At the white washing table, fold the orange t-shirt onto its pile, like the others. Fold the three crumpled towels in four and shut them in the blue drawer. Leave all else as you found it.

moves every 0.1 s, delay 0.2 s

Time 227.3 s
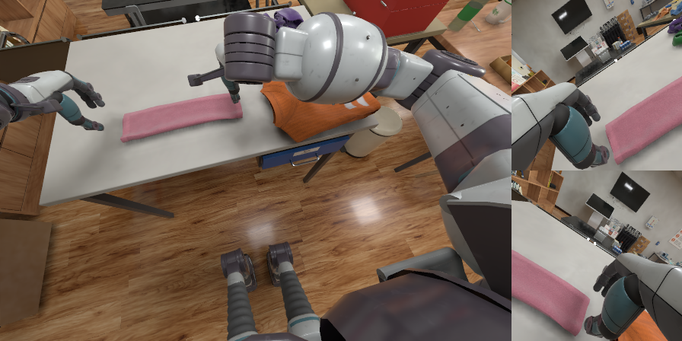C569 R481597355495599516475483595053t521521653i530595654m506594654e602574334 L387596331496599517524517405053t522479653i530406655m506406654e333539199 E486569

B443500500
B437500501
B436500501
B439500500
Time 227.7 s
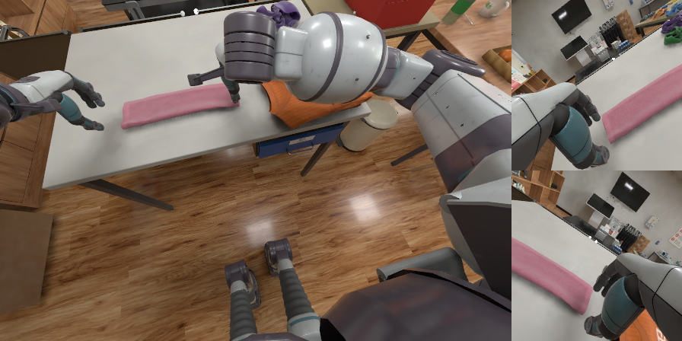C569 R481597356495599516475483595053t521521653i530595654m506594654e602574335 L387596331496599516524517405053t522479653i530406655m506406654e332539199 E486569

B446500500
B457500500
B471500500
B486500500
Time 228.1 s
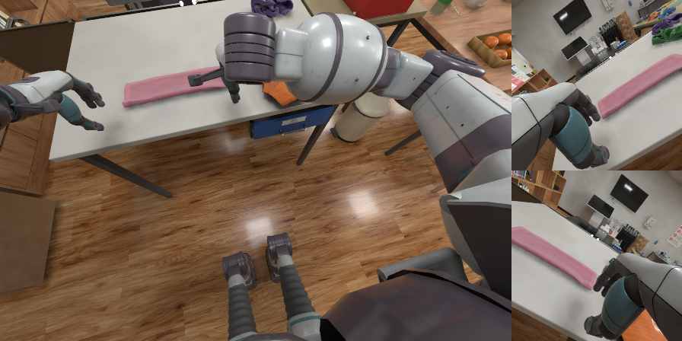C569 R481597356495598517475482595053t521521653i530595654m506594654e602575336 L387595331496598517524518405053t522479653i530406655m506406654e332539200 E486569

hold
R499503504
hold
hold
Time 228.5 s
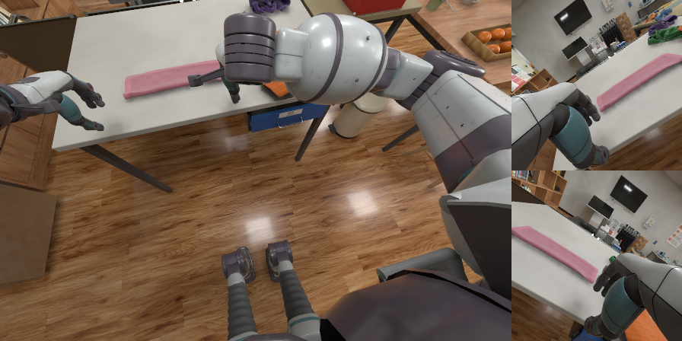C569 R481597356495598517476482595053t521521653i530595654m506594654e602575336 L387595331496598517524518405053t522479653i530406655m506406654e332539200 E486569

hold
hold
hold
hold
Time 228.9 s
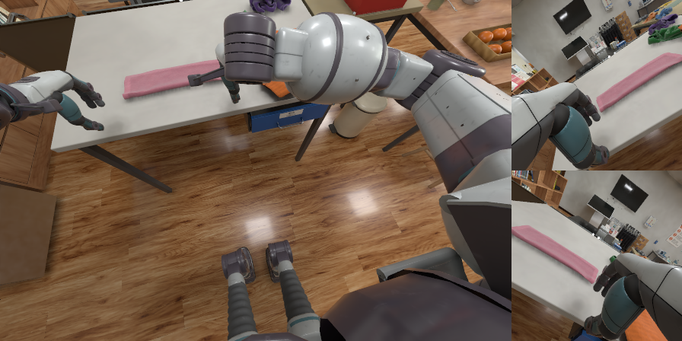C569 R481597356495598517475483595053t521521653i530595654m506594654e602575335 L387595331496598517524517405053t522479653i530406655m506406654e332539199 E486569

E503495
E511474
E523446
E532425
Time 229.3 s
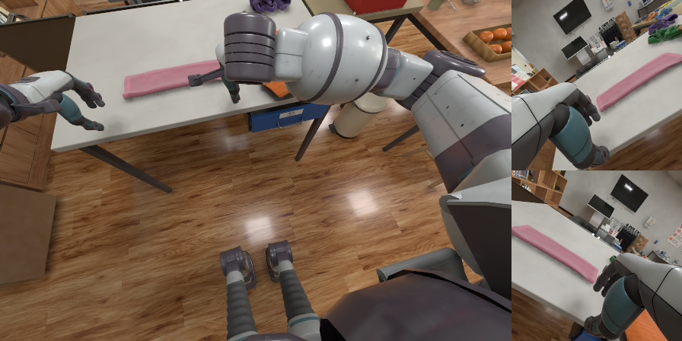C569 R481597356495599517476483595053t521521653i530595654m506594654e602575334 L387596331496599517524517405053t522479653i530406655m506406654e332539199 E486569

E533424
E524446
hold
hold
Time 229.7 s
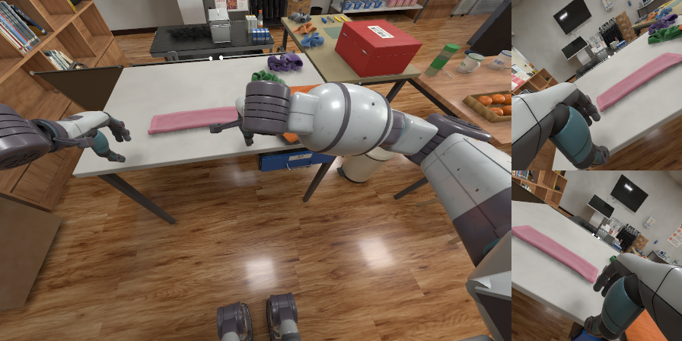C555 R494601353497598517486483597053t521521653i530595654m506594654e612578319 L397599338498599517514517403053t522479653i530406655m506406654e329543213 E492555

hold
hold
hold
hold
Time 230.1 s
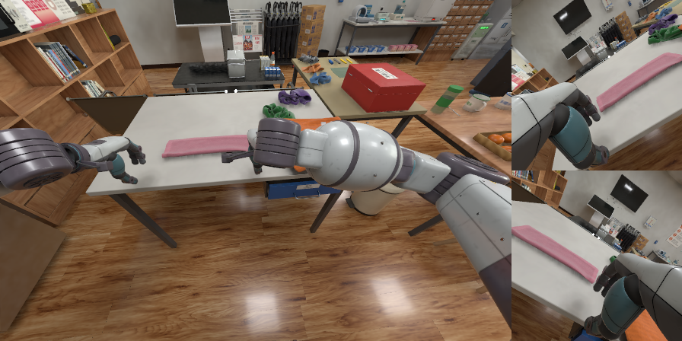C549 R499602351498598517490483598053t521521653i530595654m506594654e616580312 L402601341498599517510517402053t522479653i530406655m506406654e329544219 E494549

R504500499t500503500i500499500m500499500
R510501498499499500500i500500501m500500501
R517502497499498500500t500506499i500498500m500499500
R522504496498498500500t500501500i500499500m500499500
R527505495498498500500
R530507495498497499500t500503500i500497500m500498500e533490476
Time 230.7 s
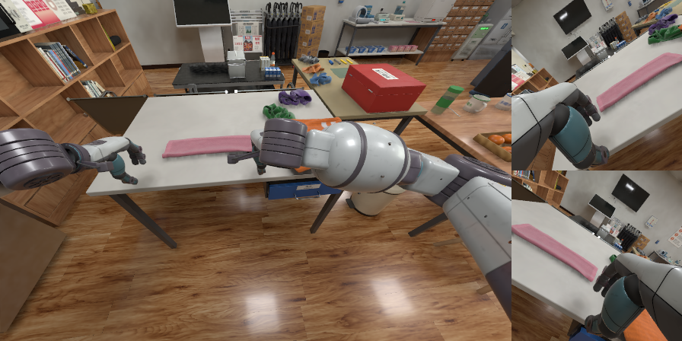C549 R503603351498599516489484598049t522524653i530594655m506594655e620579310 L402601341498599517510517402053t522479653i530406655m506406654e329544219 E494549

R531507495498497499500t500499500i500499500m500499500e534487474
R530509494497497499500i500499500e533488473
R530510495497497500500e531489471
R529511495497497500500e530489471
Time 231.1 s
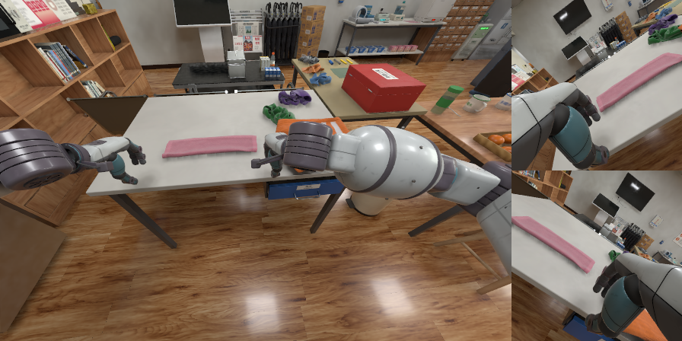C549 R514605348498599514485486598045t522526653i530592654m506592654e632576301 L402601341498598517510517402053t522479653i530406655m506406654e329544219 E494549

R529510496498497500500e527488471
R528511495498498500500e526488471
R528512495501499500500e527488468
R529513495504501501500
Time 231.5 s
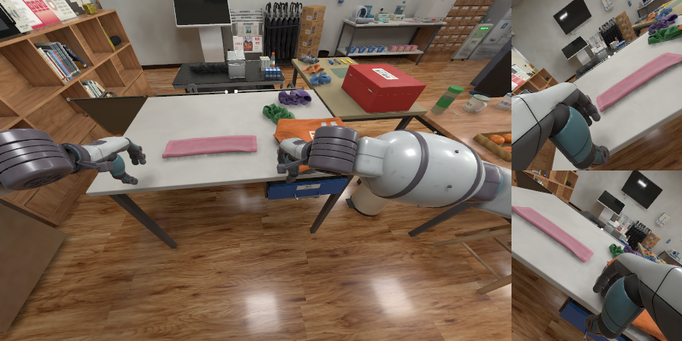C549 R526609346498599510481490598047t521524653i530592654m506592654e645572289 L402601341498599517510517402053t522479653i530406655m506406654e329544219 E494549

R531516494506502501500
R532518493507502501500
R532519493507501501500
R531520494507501501500
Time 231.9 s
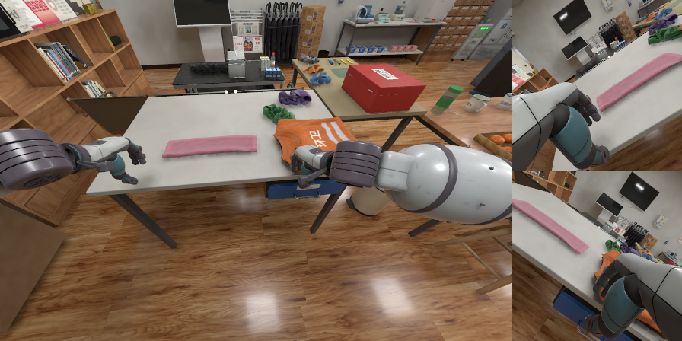C549 R538615344497599514481486597047t521524653i530592654m506592654e655567275 L402601341498598517510517402053t522479653i530406655m506406654e329544219 E494549

R529521495507502501500
R527522495507502501500
R525523496507502502500
R522524496507502502500
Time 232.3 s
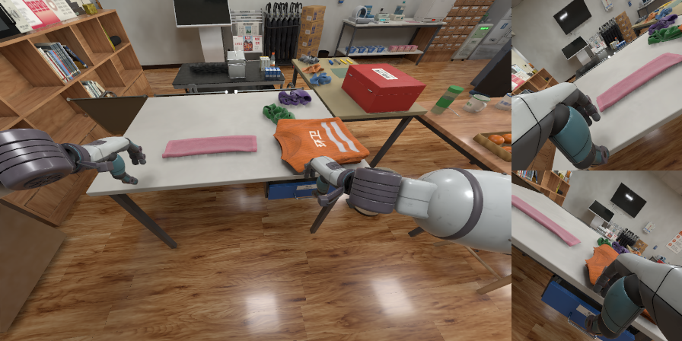C549 R550623342496597524483476596047t521524653i530592654m506592654e663562260 L402601341498598517510517402053t522479653i530406655m506406654e329544219 E494549

R517524497506502501500
R511524497507501501500
R507525498509501501500
R505526498512502501500e498513498
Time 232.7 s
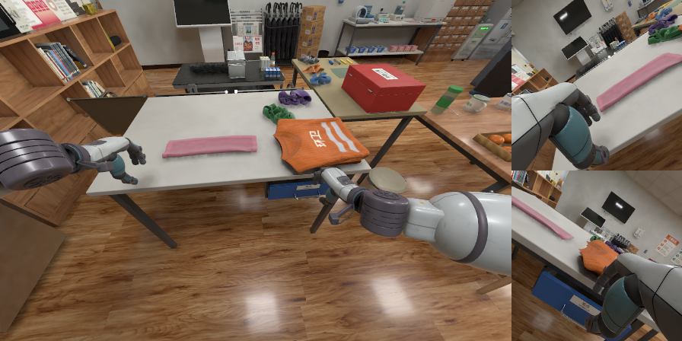C549 R559632341495594533487467593047t521524653i530592654m506592654e667558251 L402601341498598517510517402053t522479653i530406655m506406654e329544219 E494549

R502527498513502502500
R501527499514501502500
R501529499514501501500
R501529500515501501500
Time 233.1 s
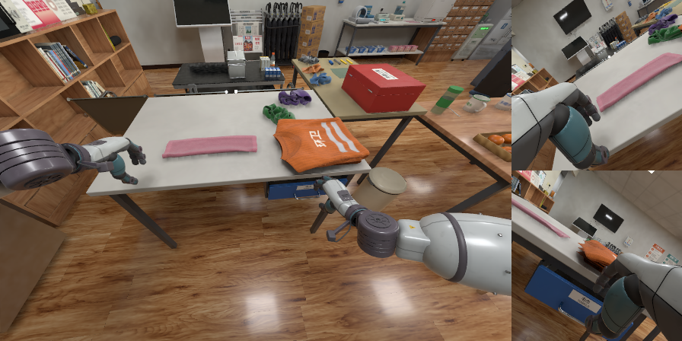C549 R561642341494588547489453587047t521524653i530592654m506592654e666563250 L402601341498598517510517402053t522479653i530406655m506406654e329544219 E494549

R500527500514501502500
R500524500512501501500
R500518501508501501500
R500514501506501501500
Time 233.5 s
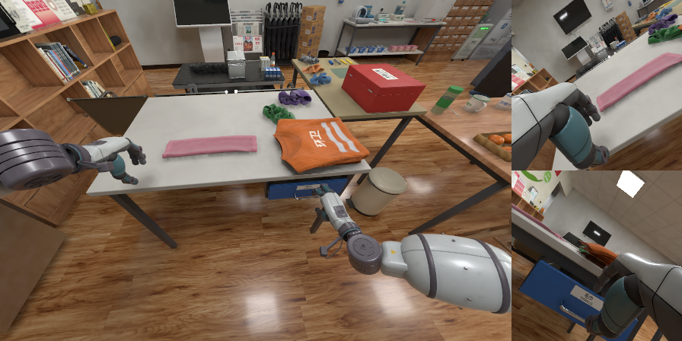C549 R562653341493577563491436577047t521524653i530592654m506592654e663575249 L402601341498599517510517402053t522479653i530406655m506406654e329544219 E494549

hold
R500503500
hold
hold
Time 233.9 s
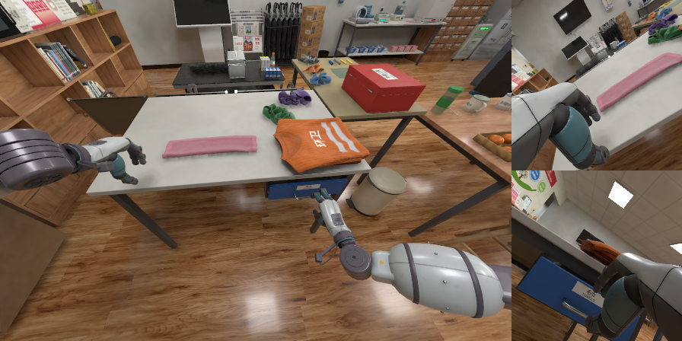C549 R562659342492571570493429570047t521524653i530592654m506592654e661582248 L402601341498599517510517402053t522479653i530406655m506406654e329544219 E494549

R500501501501500500500t500503500i500497500m500497500
R500503502502500500500t500506500i500494500m500493500
R500506504504500500500t500509500i500491500m500495500
R500507507505500500500t500504500i500496500m500495500
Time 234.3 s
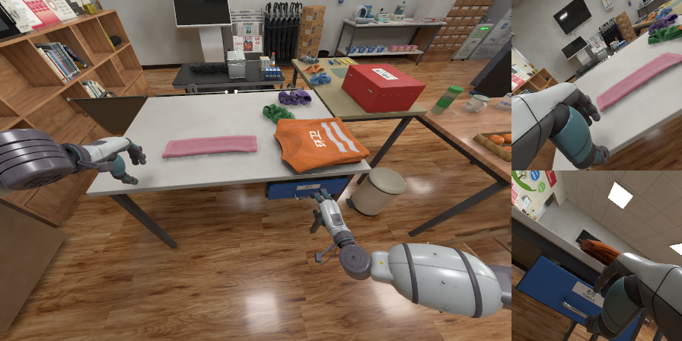C549 R562659342493570571493429570045t521525653i530590654m506590654e660582249 L402601341498599517510517402053t522479653i530406655m506406654e329544219 E494549

R500509508506500500500t500503500i500496500m500496500e493512506
R500510509506500500500t500503500i500498500m500496500
R499511510507500501500t500504499i500496499m500499499
R500511509507500501500t500499500i500499500m500499500
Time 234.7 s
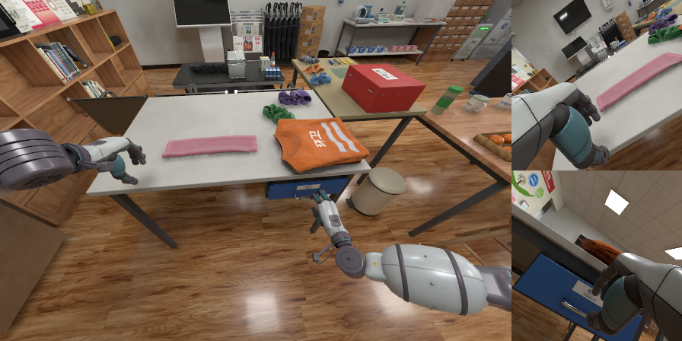C549 R562662345492565576493424565032t521531653i530584654m506584654e658586250 L402601341498599517510517402053t522479653i530406655m506406654e329544219 E494549

R500511509507500501500t500499500
R500510509507500500500t500506499i500497500m500497500
R499509508507500500500t500500501i500500501m500499500
R499508507506500500500t500501500i500499500
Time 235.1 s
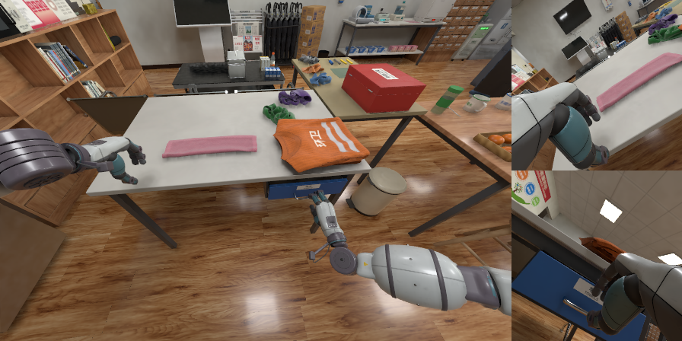C549 R562665349491557582494418557029t521533653i530582654m506582654e655592251 L402601341498599517510517402053t522479653i530406655m506406654e329544219 E494549

R500507506504500501500t500498501i500502500
R500505504503500500500
R500502502m500501500
hold
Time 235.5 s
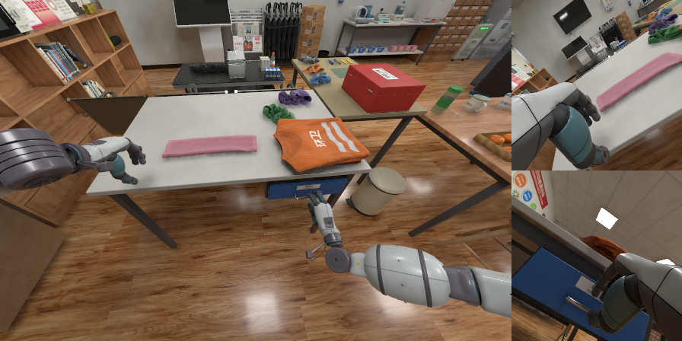C549 R561668352491551586494414550027t521534653i530581654m506581654e652597252 L402601341498599517510517402053t522479653i530406655m506406654e329544219 E494549

hold
hold
R500501501
R500502503
R499503505
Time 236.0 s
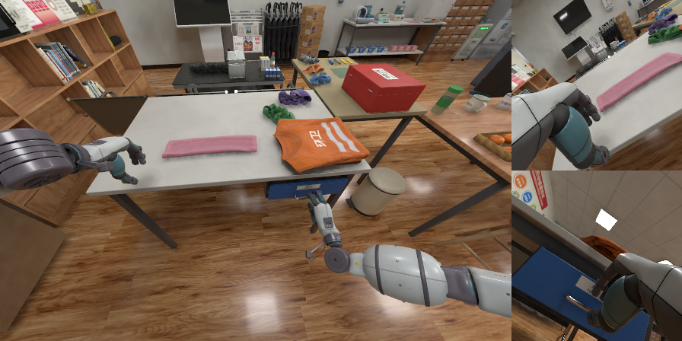C549 R561669352491550586494413550028t521534653i530582654m506582654e651598252 L402601341498599517510517402053t522479653i530406655m506406654e329544219 E494549

R499503506
R500503506
R500502506500501501500
R500502505
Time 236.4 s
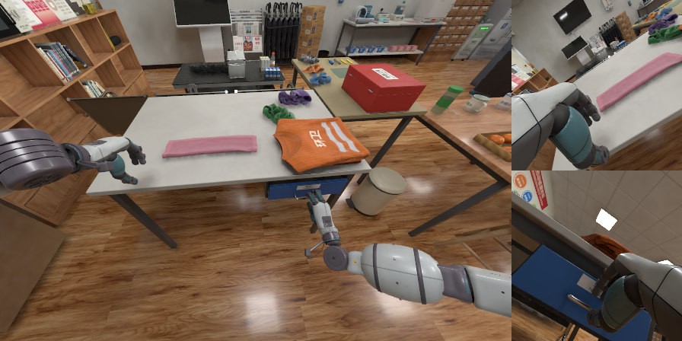C549 R561670354491550586494413550028t521534653i530582654m506582654e650599253 L402601341498599517510517402053t522479653i530406655m506406654e329544219 E494549

R499503505
R500503505
R499503505
R500503505
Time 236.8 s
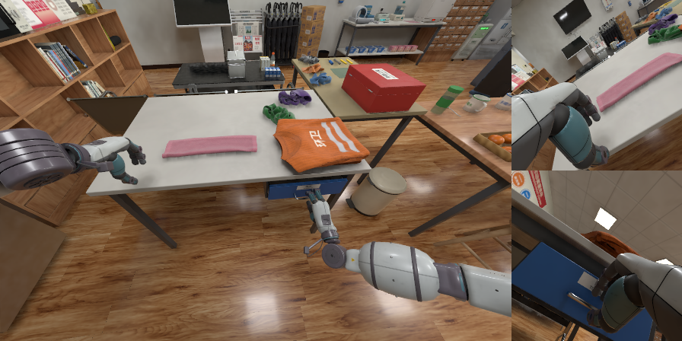C549 R561671357492550586495413550028t521534653i530582654m506582654e649600254 L402601341498599517510517402053t522479653i530406655m506406654e329544219 E494549

R499503506
R500503506
R499503505
R500503505499500500500
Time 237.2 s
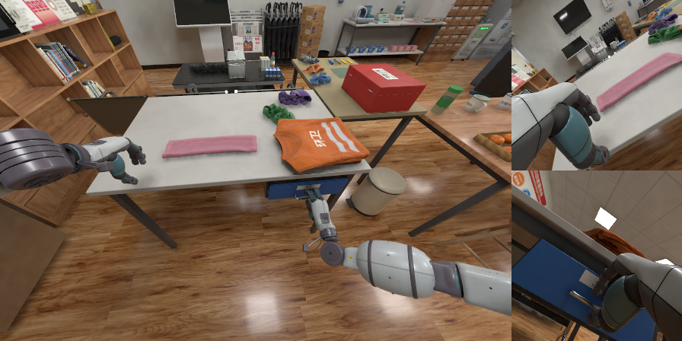C549 R561672359491550586495413549028t521534653i530582654m506582654e648601254 L402601341498599517510517402053t522479653i530406655m506406654e329544219 E494549

R500503505
R500502504
hold
hold
